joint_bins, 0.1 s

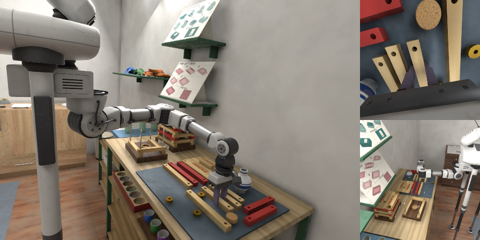R joints -18 91 99 101 91 81 7, 672 -272 24, 0 0 -100, -100 0 0, 26. Torso joints 644. Base. Camera 116 -753 490, 55 80 -21, 83 -55 9

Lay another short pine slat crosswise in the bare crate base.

128 128 128 128 128 128 128 32 128 128 128 128
